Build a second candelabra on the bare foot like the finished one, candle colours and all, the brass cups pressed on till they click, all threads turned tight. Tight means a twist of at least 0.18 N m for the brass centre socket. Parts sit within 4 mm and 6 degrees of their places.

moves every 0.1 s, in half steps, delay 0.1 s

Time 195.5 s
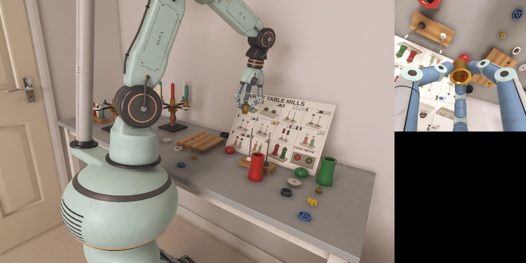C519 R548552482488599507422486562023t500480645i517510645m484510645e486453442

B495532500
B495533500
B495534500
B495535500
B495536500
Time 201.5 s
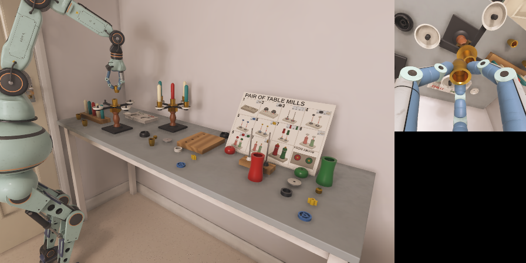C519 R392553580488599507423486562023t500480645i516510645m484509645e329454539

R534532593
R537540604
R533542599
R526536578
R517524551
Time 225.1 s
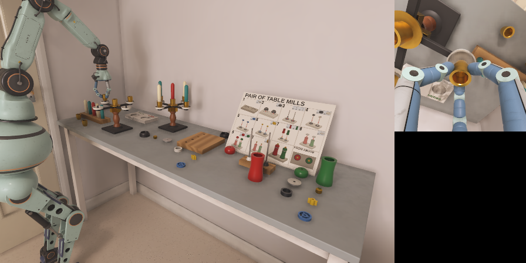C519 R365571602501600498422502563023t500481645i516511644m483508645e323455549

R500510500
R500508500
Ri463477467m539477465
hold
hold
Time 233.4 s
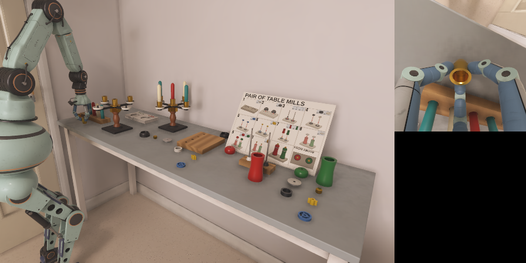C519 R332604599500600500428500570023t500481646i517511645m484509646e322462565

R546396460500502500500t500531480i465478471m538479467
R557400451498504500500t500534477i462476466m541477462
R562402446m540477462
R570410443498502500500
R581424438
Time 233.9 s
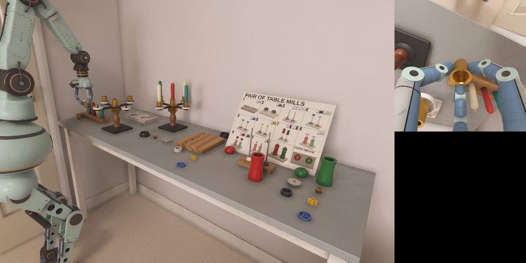C519 R344577588500600501430499571023t500481646i517511645m484510646e314450538

R589446435498504500500
R591470436
R578490448
R555502463
R533506478
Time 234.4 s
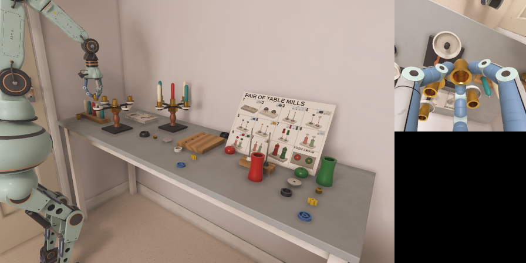C519 R365564572499600501431499572023t500481645i517511645m484510646e311448531

hold
R504502499
hold
hold
R497502494500500498500
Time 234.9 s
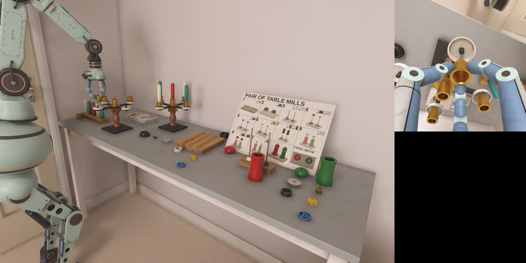C519 R370565569500600500431500572023t500481645i517511645m484510646e313449532

R494506485503500496500
R492510483504500497500
R492516483
R495516489
R499512496
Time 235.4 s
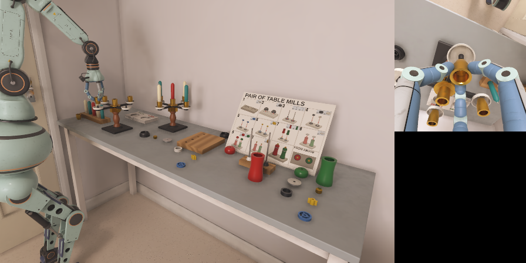C519 R368567566502600503431499572023t500481645i517511645m484510646e311448531

R500512500
R500514500
R500514500
R500512500
R500510500
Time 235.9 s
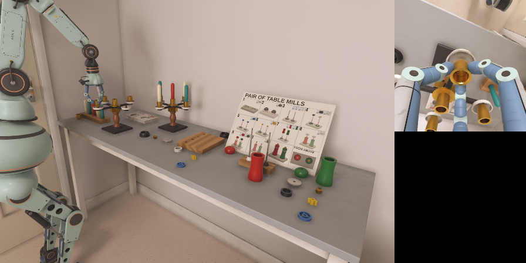C519 R368571566502600502431500572023t500481645i517511645m484510646e313449532

R500506500
hold
R500502500
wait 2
R500506500
R500510500
R500516500
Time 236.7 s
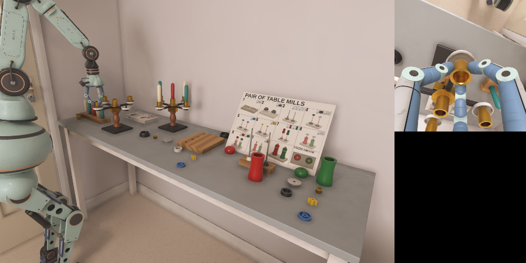C519 R368573566502600502431500572023t500482645i517511645m484510646e315449533

R500520500
R500524500
R500528502
R500530502
R500528500i461478467m538477465
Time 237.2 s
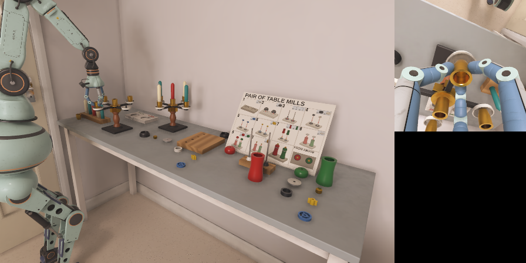C519 R368574566502600502431500572022t500482645i518510645m485510645e315449534

R500520500
R500512500
R500504500
R502496498
R503492496
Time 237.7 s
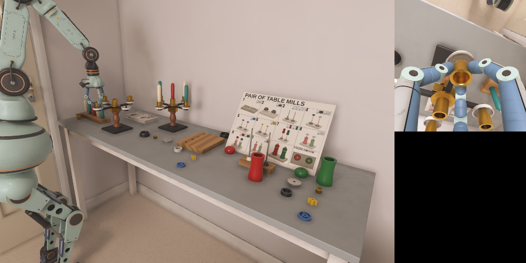C519 R368574566502600502431500572022t500482645i518510645m485510644e315449534

R503492496
R502490498
R500490498i461477466m539476463
hold
hold
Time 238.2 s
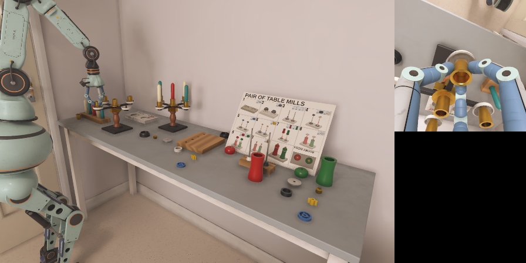C519 R369573566501600502431499572022t500482645i518510645m485510645e315449533

Rt500518491i477487487m523486485
Rt500501500i499500500m501500500
Rt500498500i501501500m499501500
Rt500496500i503502500m497502500
Rt500489500i509504500m490505500
Rt500486500i513507500m486507499
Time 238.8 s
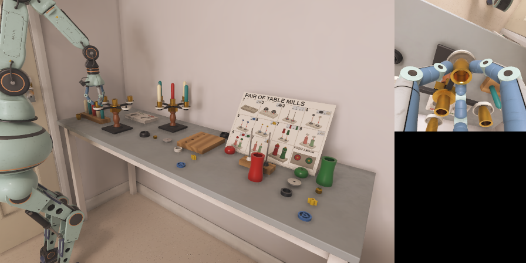C519 R369572565502600502431499572029t500479646i520512646m481512647e314449533

Ri509504501m489505500
Rt500495500i504502500m495503500
Rm499500500
hold
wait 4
R500490500
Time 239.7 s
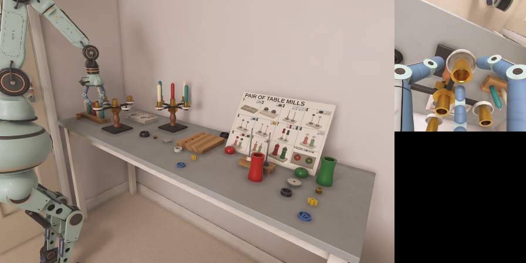C519 R369572565502600502431500572054t500465646i530517646m470517646e314449533

R500472500
R496456503
R486450512
R469458532500498500500
R444476557500492500500
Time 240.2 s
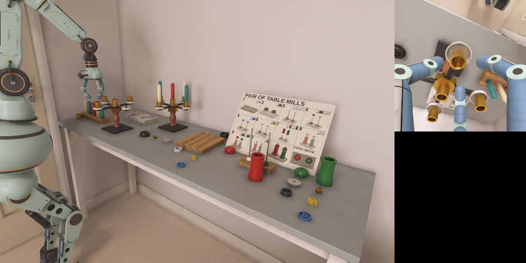C519 R367564566502600502431500572054t500465646i530517646m470517646e308448529

R423498575500484500500
R414514585500476498500
R411528589500470498500
R409538591500470500500
R415548590500470500500
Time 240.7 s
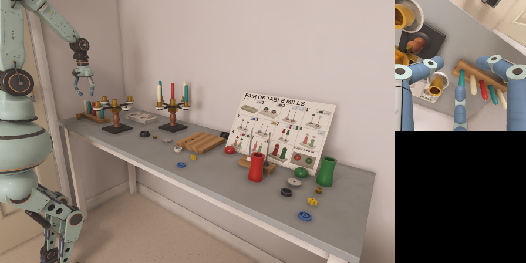C519 R346564588504600502418502558054t500465646i530517646m470517646e308447529

R420558588500470500500
R424566587502470500500
R426570585502470498500
R424574585502470498500
R424574585500470500500
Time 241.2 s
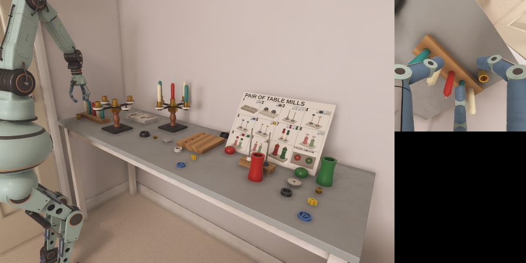C519 R325580611506600502406505533054t500465646i530517646m470517646e313453550

R429572581500472500500
R433568576502474498500
R445556561504482501500
R462540543502492500500
R478522525502496500500
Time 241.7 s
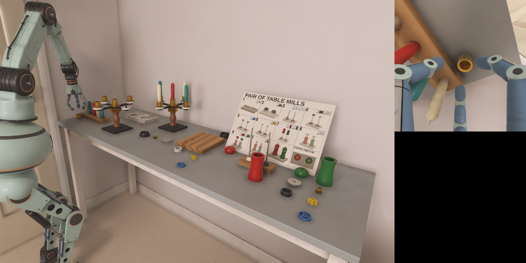C519 R308597631506600503401506513054t500465646i530517646m470517646e309466574

R490510511
hold
hold
hold
R500514498t500504500i496498500m504498500
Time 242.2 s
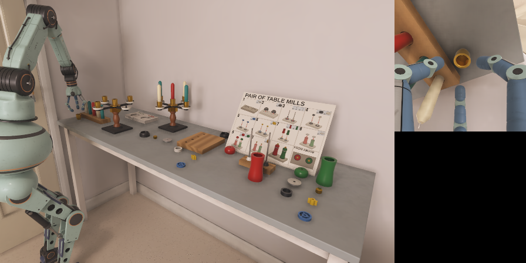C519 R307599633506600504401506512054t500465646i530517646m470517646e307468578

R501528496
R501540496
R501542496t500502500i497498500m503498500
R500532498t500509497i489494496m511493496
R500520500t500504500i495497499m505497499
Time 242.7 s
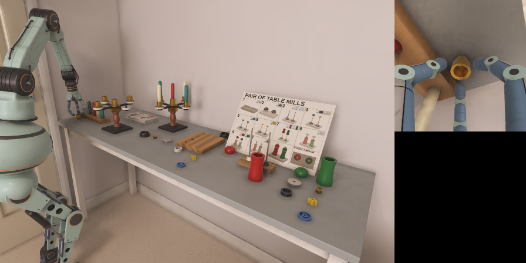C519 R307607632506600504401506512044t500470646i526515646m474515646e308472582

R500510500t500510497i488493495m512493495
Rt500495502i506503502m494504502
Ri507504503
R500500500i509506503m491506503
Rt500503501i498500502m501500502
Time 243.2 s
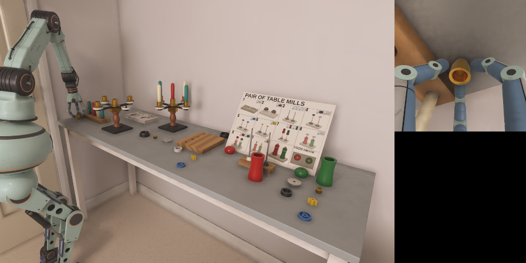C519 R307609632506600504401506512041t500471646i524514646m476514646e308474584

Ri496498500
Rt500505500m504497500
Rt500506500i495497500m505497500
Rt500505500i496497500m505497500
Rt500505500i496497500m505497500
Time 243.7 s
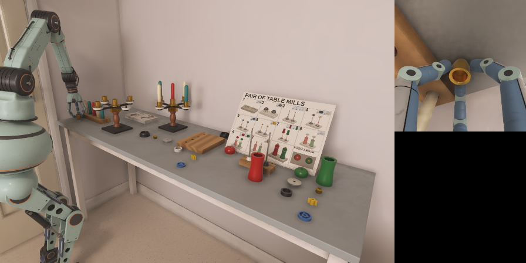C519 R307609632506600504401506512031t500478647i520512647m479512647e308474584

Rt500500499i495497500m505497500
Rt500507497i491495496m509495496
Rt500521489i475485484m526485483
Rt500533479i463479468m538479467
R500496500t500536476i460477462m541477462
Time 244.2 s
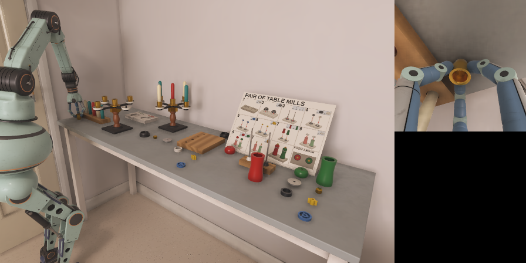C519 R307609632506600504401506512024t500480646i517510646m483509647e308474584

R502480498i460477463
R507458491t500534477m540477463
R524432473
R542414455
R561410437
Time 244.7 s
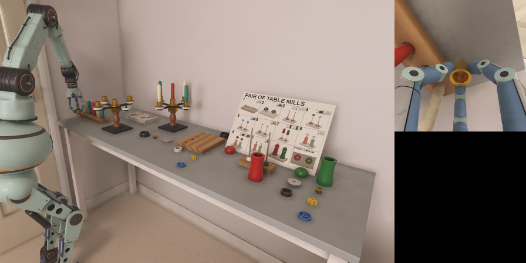C519 R310598628506600504401506512022t500482645i517510646m483510646e309468577

R570414427498502500500
R577418421
R582424418498502500500
R586428419
R589432421498502498500
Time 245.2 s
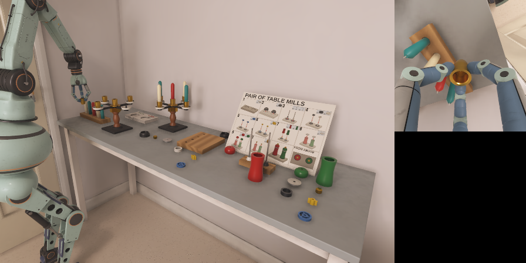C519 R330577608506600504401505513022t500482645i517510646m483510646e313453550

R595436422
R599440424
R603444427498502500500
R608450430
R616462433498502498500
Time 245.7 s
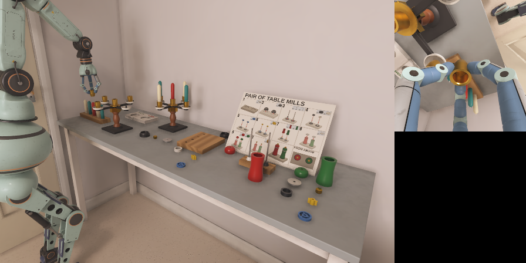C519 R355560588505600504401505514022t500482645i517510646m483510646e309448530

R621474439
R628492448496502497500
R630512461t500533478i461475463
R622530476498502498500
R611540485
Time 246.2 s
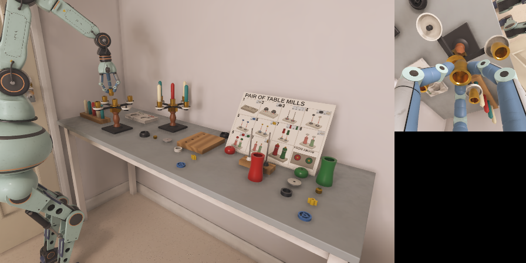C519 R387558574506600504401505515022t500482645i517510646m483510646e317450535

R586540493
R557530499
R528516502
hold
hold
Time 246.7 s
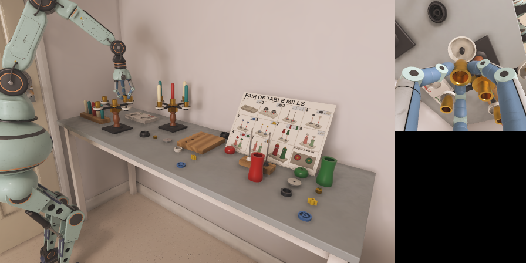C519 R404565573506600504401506516022t500482645i517510646m483510646e333456541

hold
R503502492500500502500
R506506485499500504500
R509510481499500506500
R508514483501500506500
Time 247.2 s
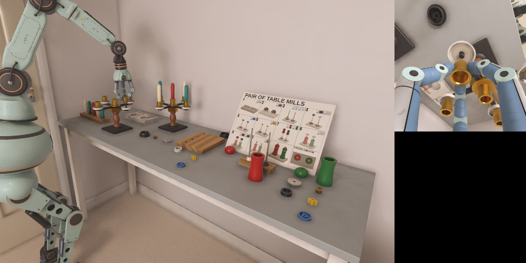C519 R404566571505600503401504516022t500482645i517510646m483510646e334456541

R505516491
R501514496
R498512500
R500512500
R500512500
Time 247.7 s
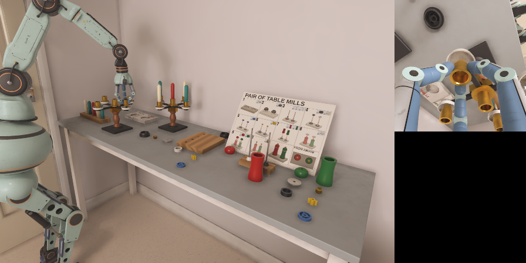C519 R405570569502600504401502516022t500482645i517510646m483510646e337458541

R500512500
R500510500
R500508500
hold
hold
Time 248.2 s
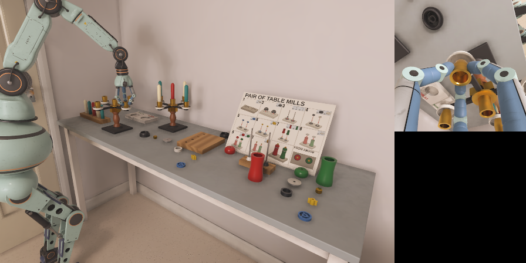C519 R405572569502600504401502516022t500482645i517510646m483510646e339459542

R500506500
R500510500
R500514500
R500520500
R500524500
R498528500t500534477i461477464
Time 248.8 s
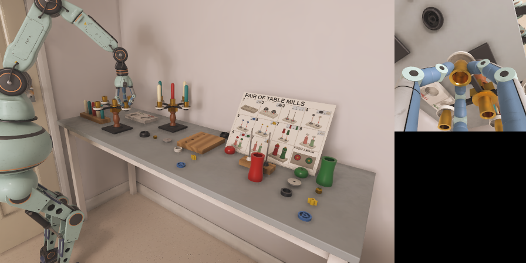C519 R405573569503600504401502516022t500482645i517510645m484510646e339459542

R498530500
R500530500
R500522500
R500514500
R500506500
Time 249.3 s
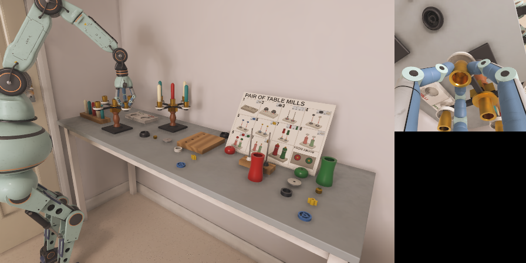C519 R405574569503600504401502516022t500482645i517510645m484510645e340459542

R500498500
R500494500
R500492500
R500492500
R500492498
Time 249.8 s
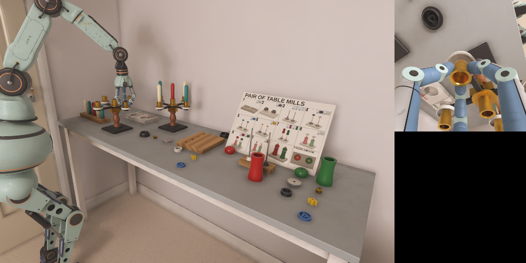C519 R405573569502600504401502516022t500482645i517510645m483510646e339459542

hold
R502494498
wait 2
R502496498t500518491i477486486m524486485
Rt500499500i499500500m501500500
Rt500498500i501501500m499501500
Rt500496500i503501500m497501500
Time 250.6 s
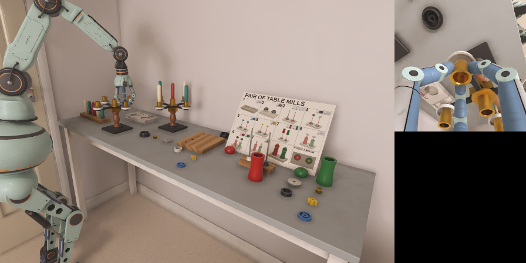C519 R405572569502600504401502516026t500481646i518512646m482511647e339458542

Rt500493500i506502499m494503499
Rt500492501i507503500m493503499
Ri505502501m495502500
Ri502501501
Rm500500501
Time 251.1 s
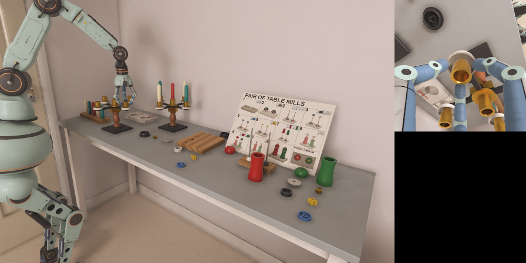C519 R405572569502600504401502516042t500471646i525515647m475514647e338458542

hold
Rm501500500
hold
R500490500
R500472500
R495460505
R484458514
R465458534498504502500
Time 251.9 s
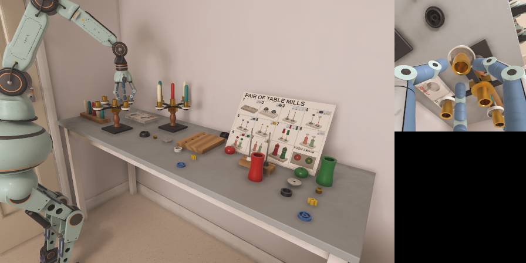C519 R405565570503600504401502516042t500471646i525515647m475515647e336457541

R442464555498512502500
R422470572500526500500
R411474581500540500500
R408478587500550502500
R408486587502552502500
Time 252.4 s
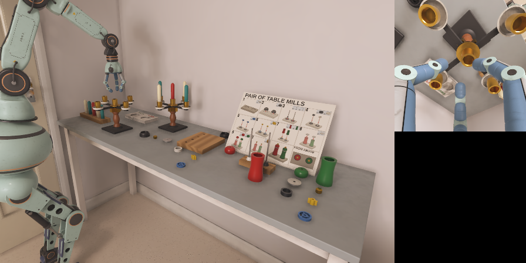C519 R386557587503600502407502538042t500471646i525515647m475515647e324453541

R406494586502554502500
R404500586502554502500
R404510586501554504500
R406522584501554504500
R406532582501552504500
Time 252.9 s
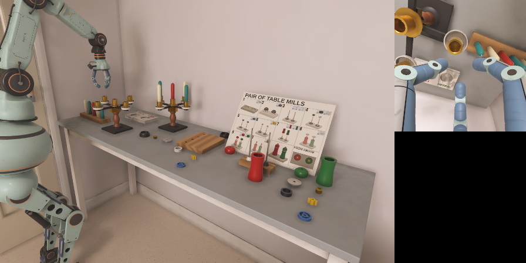C519 R361557610503600500437501578042t500471646i525515647m475515647e319452545

R405536580502552502500
R405540580502554502500
R405542580502554502500
R407544580501554504500
R407548578503554504500
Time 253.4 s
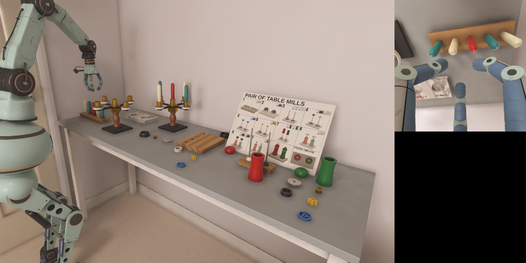C519 R336566631502600499481501598042t500471646i525515647m475515647e317457559

R411548575504548503500
R418548568502536502500
R434544554502524502500
R457538535
R477526519
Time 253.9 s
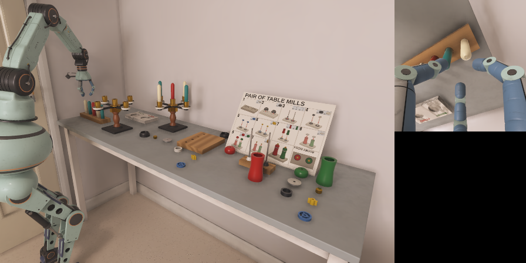C519 R315578648501600499515501599042t500471646i525515647m475515647e311467576

R493512507
hold
hold
hold
R500516498t500502499i497498499m503498499
